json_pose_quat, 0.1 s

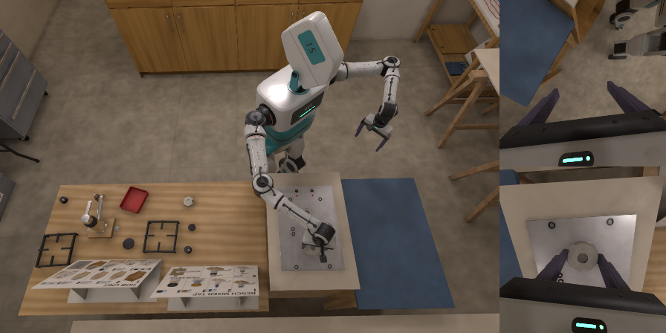R 603 -365 944, 0 0 -100, -77 -64 0, 75. L 399 250 978, 0 0 -100, -100 -9 0, 120. Base. Camera 650 -747 2258, -37 29 -88, 64 77 -2
{"right": {"position": [0.603, -0.365, 0.944], "rotation": [0.001, -0.906, 0.424, 0.000], "gripper": 0.075}, "left": {"position": [0.399, 0.250, 0.978], "rotation": [0.001, 0.737, -0.676, -0.002], "gripper": 0.120}, "base": [0.000, 0.000, 0.000]}

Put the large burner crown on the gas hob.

{"right": {"position": [0.603, -0.365, 0.928], "rotation": [0.001, -0.906, 0.423, -0.001], "gripper": 0.065}}
